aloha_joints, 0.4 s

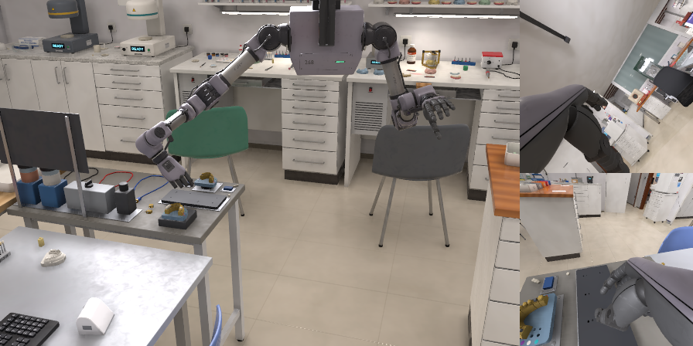R joints 15 48 54 84 -93 -59, 343 -545 76, -42 27 -86, 73 66 -15, 13, tips 15 27 124, 22 66 126, 5 44 74, -11 40 66, -27 38 59. L joints 0 18 125 0 -35 0, 559 338 376, 80 19 -57, -60 25 -76, 96, tips 15 12 123, 26 -105 124, 5 -106 125, -16 -106 122, -40 -102 103. Torso joints 719. Base. Camera 2237 -117 958, -91 -7 -40, -6 100 -3
[0.000, 0.312, 2.183, 0.000, -0.613, -0.007, 1.00, 0.015, 0.012, 0.123, 0.026, -0.105, 0.124, 0.005, -0.106, 0.125, -0.016, -0.106, 0.122, -0.040, -0.102, 0.103, 0.258, 0.845, 0.936, 1.467, -1.618, -1.038, 0.13, 0.015, 0.027, 0.124, 0.022, 0.066, 0.126, 0.005, 0.044, 0.074, -0.011, 0.040, 0.066, -0.027, 0.038, 0.059, 0.719, 0.000, 0.000, 0.000]

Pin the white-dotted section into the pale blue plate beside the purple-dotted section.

[0.000, 0.311, 2.183, 0.000, -0.613, -0.007, 1.00, 0.015, 0.012, 0.123, 0.026, -0.105, 0.124, 0.005, -0.106, 0.125, -0.016, -0.106, 0.122, -0.040, -0.102, 0.103, 0.151, 0.902, 1.019, 1.511, -1.356, -0.819, 0.14, 0.016, 0.027, 0.124, 0.022, 0.066, 0.126, 0.005, 0.043, 0.074, -0.011, 0.040, 0.066, -0.027, 0.038, 0.059, 0.719, 0.000, 0.000, 0.000]
